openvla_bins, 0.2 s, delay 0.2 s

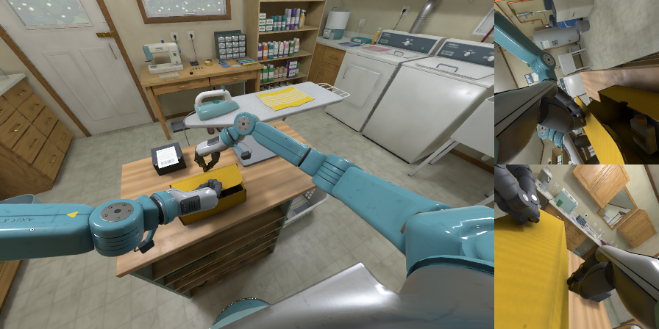R -147 13 587, -26 69 68, -96 -11 -25, 0, tips 13 42 123, 21 47 124, 4 49 124. L -107 61 462, -2 -28 96, -100 1 -1, 0, tips 15 -40 125, 21 -52 125, 4 -51 125. Base. Head -20 46. Camera 556, 0 -69 -72

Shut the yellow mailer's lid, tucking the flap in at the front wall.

129 129 128 128 128 128 1 128 128 128 129 129 127 128 128 128 126 133 139 140 128 128 0 128 130 128 128 126 128 128 128 128 128 128 128 128 128
